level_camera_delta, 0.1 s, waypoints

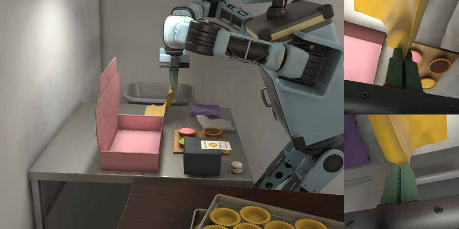R 13 435 1652, 0 100 -8, -100 0 3, 2. L 19 418 1430, 0 99 -17, 100 0 4, 2. Base. Camera 580, 1 35 94, 100 -3 0

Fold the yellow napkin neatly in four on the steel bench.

R526517500500500500503 L526517499497496501498 B500500500
